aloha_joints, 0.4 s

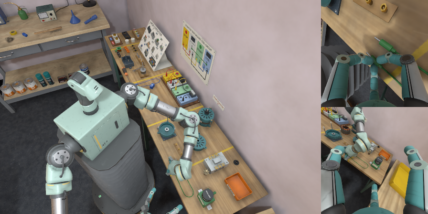R joints 46 43 -34 107 -94 72 -143, 503 -87 302, 15 93 -34, 97 -20 -11, 142, tips 0 -82 147, 71 41 147, -71 41 147. L joints 68 26 -100 90 -131 119 57, 361 181 6, -47 27 -84, 79 55 -27, 10, tips 0 14 132, 10 -6 130, -11 -8 132. Torso joints 418. Base. Camera 600 -253 1220, -37 50 -78, 81 59 0
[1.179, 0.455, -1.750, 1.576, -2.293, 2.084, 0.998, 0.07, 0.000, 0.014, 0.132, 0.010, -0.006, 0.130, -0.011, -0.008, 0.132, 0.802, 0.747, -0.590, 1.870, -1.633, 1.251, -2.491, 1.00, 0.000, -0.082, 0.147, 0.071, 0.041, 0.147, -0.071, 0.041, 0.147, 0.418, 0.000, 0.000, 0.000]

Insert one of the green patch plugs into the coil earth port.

[1.201, 0.457, -1.749, 1.592, -2.281, 2.101, 0.997, 0.00, 0.000, 0.012, 0.131, 0.009, -0.006, 0.131, -0.008, -0.003, 0.129, 0.802, 0.747, -0.590, 1.870, -1.633, 1.251, -2.490, 1.00, 0.000, -0.082, 0.147, 0.071, 0.041, 0.147, -0.071, 0.041, 0.147, 0.418, 0.000, 0.000, 0.000]
